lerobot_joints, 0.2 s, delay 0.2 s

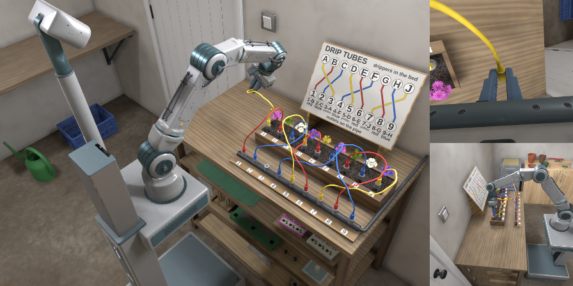R joints 12 36 10 80 21 74 -7, 621 46 235, -10 45 -89, 10 89 44, 13. Torso joints 574. Base. Camera -359 -851 1149, 46 57 -68, 72 -69 -9
{"j1.pos": 11.6, "j2.pos": 36.2, "j3.pos": 9.9, "j4.pos": 79.6, "j5.pos": 21.3, "j6.pos": 73.5, "j7.pos": -6.5, "grip.pos": 12, "t1.pos": 573.5, "forward.pos": 0.0, "left.pos": 0.0, "turn_left.pos": 0.0}

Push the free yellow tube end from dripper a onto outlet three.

{"j1.pos": 19.7, "j2.pos": 34.4, "j3.pos": 4.0, "j4.pos": 78.3, "j5.pos": 29.9, "j6.pos": 80.1, "j7.pos": 11.2, "grip.pos": 0, "t1.pos": 573.5, "forward.pos": 0.0, "left.pos": 0.0, "turn_left.pos": 0.0}
